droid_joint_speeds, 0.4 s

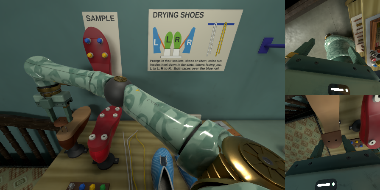R joints 115 14 -88 40 137 -125 126, 682 -187 978, -1 0 -100, -82 -57 1, 58. L joints 83 50 -105 141 86 -98 125, 314 177 724, 0 0 -100, 0 -100 0, 110. Torso joints 202. Base. Head -55 25. Camera 182 -75 1267, 52 -74 -42, -82 -57 0

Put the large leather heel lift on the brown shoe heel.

[-0.01, -0.04, 0.00, -0.05, -0.01, 0.00, -0.01, 0.56, 0.00, 0.00, 0.00, 0.00, 0.00, 0.00, 0.00, 0.00, 0.000, 0.000, 0.000, 0.000, 0.00, 0.00]
